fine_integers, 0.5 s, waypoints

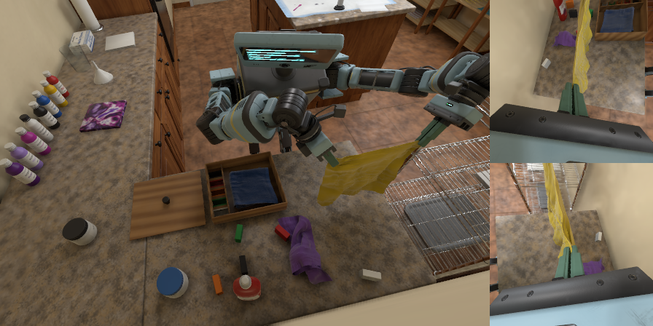R 610 -9 1233, 28 57 -77, 94 -1 34, 2. L 603 258 1234, 28 -58 -77, -94 1 -34, 2. Base. Camera 932 -287 1763, -57 7 -82, 19 98 -5
60996,-866,123338,-18805,-20660,-9653,189,60342,25794,123420,18474,-20911,9713,181,0,0,0

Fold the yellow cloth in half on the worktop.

61014,-981,123342,-18815,-20667,-9617,0,60321,25949,123410,18472,-20921,9703,47,0,-1,0
